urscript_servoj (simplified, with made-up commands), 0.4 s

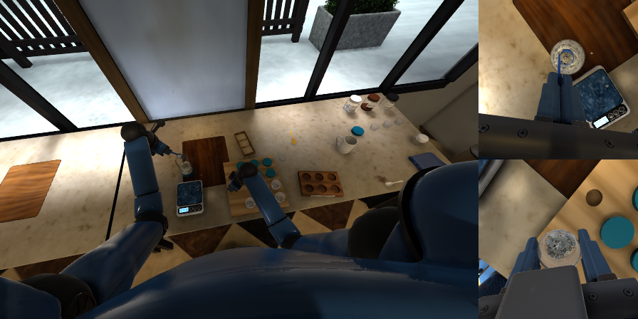R joints -18 0 97 11 -80 -33, 469 -48 103, 22 27 -94, 77 -64 0, 51. L joints 7 24 93 12 -100 131, 623 233 260, 30 -17 -94, -71 -70 -10, 6. Torso joints 770. Base. Head -10 57. Camera 99 -13 922, 53 -10 -84, -18 -98 0
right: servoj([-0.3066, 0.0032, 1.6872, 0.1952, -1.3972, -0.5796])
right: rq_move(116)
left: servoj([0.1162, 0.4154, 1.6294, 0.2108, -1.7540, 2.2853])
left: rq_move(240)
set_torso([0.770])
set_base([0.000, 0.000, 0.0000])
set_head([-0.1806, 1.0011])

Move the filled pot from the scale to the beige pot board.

right: servoj([-0.1429, -0.0674, 1.7037, 0.2136, -1.3611, -0.6580])
right: rq_move(125)
left: servoj([0.1163, 0.4162, 1.6275, 0.2103, -1.7533, 2.2851])
left: rq_move(255)
set_base([0.000, 0.000, -0.0002])
set_head([-0.1806, 1.0000])
